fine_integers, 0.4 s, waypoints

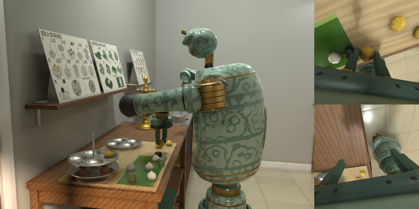R 240 -511 193, 0 17 -99, -100 -7 -2, 110. L 320 -94 78, 3 -2 -100, -57 -82 0, 34. Base. Camera 73 1203 448, 20 -97 -14, -98 -20 1
24023,-51070,19271,-22049,20492,1701,10991,32031,-9422,7805,29883,-9271,624,3435,0,0,0

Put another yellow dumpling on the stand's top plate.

24063,-51001,19305,-22058,20500,1693,10991,42247,572,11210,30480,-7077,601,3408,-5,-2,-1
